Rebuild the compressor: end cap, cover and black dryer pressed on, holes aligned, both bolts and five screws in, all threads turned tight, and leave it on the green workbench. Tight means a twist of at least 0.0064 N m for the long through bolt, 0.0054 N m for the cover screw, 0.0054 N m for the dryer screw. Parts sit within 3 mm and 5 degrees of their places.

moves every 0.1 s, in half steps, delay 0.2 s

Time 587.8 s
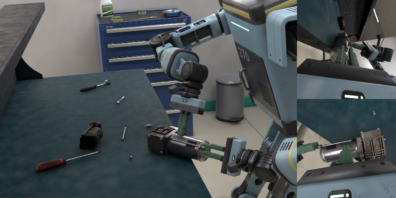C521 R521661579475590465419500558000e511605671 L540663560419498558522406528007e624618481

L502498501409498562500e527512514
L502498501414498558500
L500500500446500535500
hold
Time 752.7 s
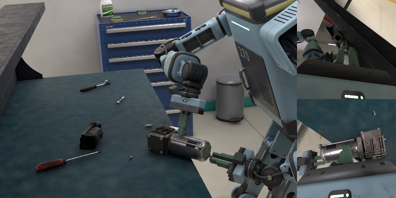C521 R521661580475590464418500557000e515615673 L548680575419499558452557433013e649639511

L498500499555500463500
L498500499515500490486
L498502499465500523500
L499504497425500551500
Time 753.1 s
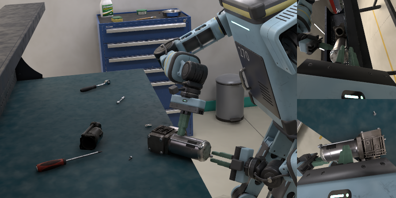C521 R521661580475590464418500557000e515616673 L549679575418499558480594472008e646638506

L498504496410500561500
L498504496414498558500
L499502497446498535500
hold
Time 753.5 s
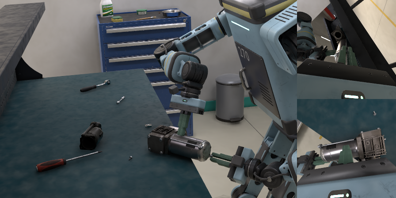C521 R521661580475590464418500557000e515616673 L548680575419499559454562437006e649639510

L500502500499500502500
hold
hold
L502500501540500472510
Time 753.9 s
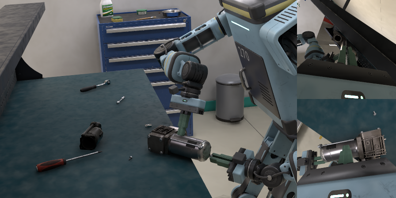C521 R521661580475590464418500557000e515615673 L548680575419499558446537424006e651640513

L503500502577502446507
L502498501591502438500
L500498500586502442500
L498498499555500463500
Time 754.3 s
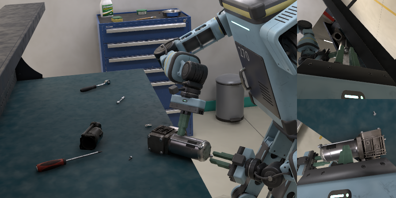C521 R521661580475590464418500557000e515616673 L549680575419500558460574445013e648638508

L498500499515500490486
L498502499465500523500
L497504498425500551500
L497504498410500561500e528512540
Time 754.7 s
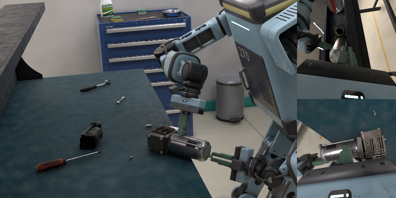C521 R521661580475590464418500557000e515615673 L549679575419500558477592468006e647638507

L497504498412498557500
L498502499445498537500
R500520500 L500502500485500510510
L499500502535500477507
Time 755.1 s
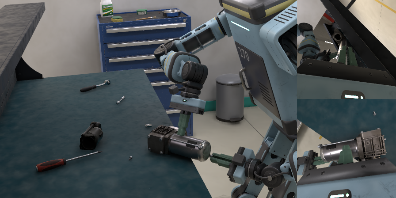C521 R521661580475590464418500557000e515616673 L548680575418500558447541426006e652640514

L499498502575500449500
L500496500590502439500
L500498500588502443500
L500498500557500464500
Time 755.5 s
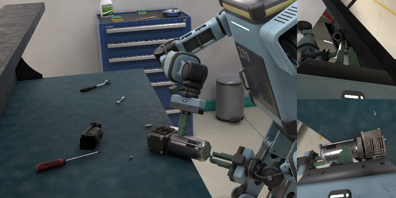C521 R521661580475590464418500557000e515616673 L548680575418500558456566439013e650639511

L500500500513500489486
L498502499465500523500
L498504499426500549500
L497504498410500561500
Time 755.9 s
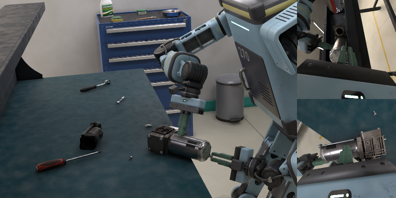C521 R521661580475590464418500557000e515616673 L549679575419500558477592468006e647638507

L498504496414500558500
L498502499445498537500
L500502500485498510510
L499500502535500477507
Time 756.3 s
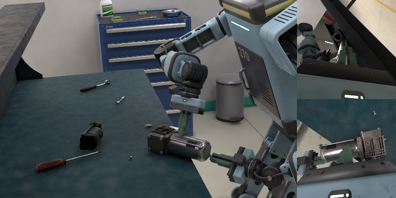C521 R521661580475590464418500557000e515616673 L548680575419500558447541426006e651640513

L499498502575502449500
L500498500590502439500
L500498500586500442500
L500498500555500463500
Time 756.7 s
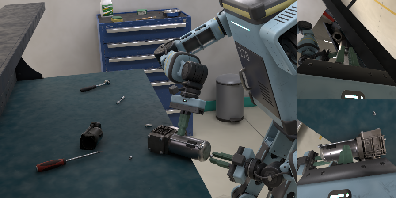C521 R521661580475590464418500557000e515616673 L549680575419500558460573445013e648639508

L498500499515500490486
L498502499467500524500
L497504498426500549500
L498504496409500560500
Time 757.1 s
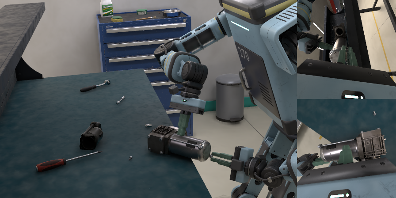C521 R521661580475590464418500557000e515616673 L549679575419500558477592468006e647638507

L498504496414498558500
L498502496445498537500
L498500499485500510510
L500498500535500477507
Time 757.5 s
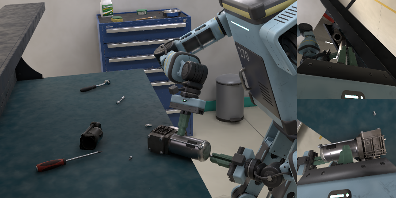C521 R521661580475590464418500557000e515616673 L548680575419500558448546428006e650640512

L501498503574500451500
L499498502590500439500
L500498500589502441500
L500498500557502464500
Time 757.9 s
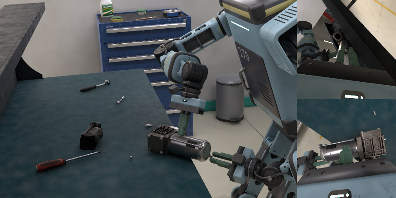C521 R521661580475590464418500557000e515616673 L549680575418500558460573444013e648639508

L498500499515500490486
L498502499465500523500
L499504497426500549500
L498504496410498561500e529510541
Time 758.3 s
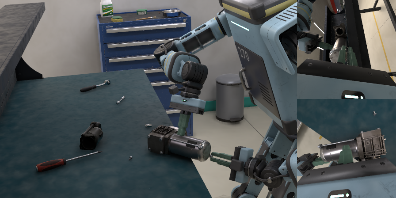C521 R521661580475590464418500557000e515616673 L549679575419499558477592468006e646638506

L498504496412498557500
L499502497446498535500
L500502500481500512500
R500522500
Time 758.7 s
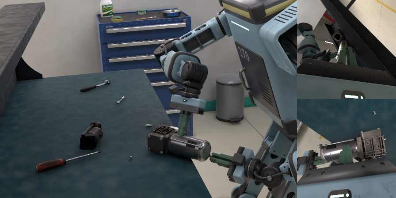C521 R521661580475590464418500557000e515616673 L548680575419500558447541426006e651640513

hold
L500500500508500495510
L502500501541500474507
L502500501576502450500
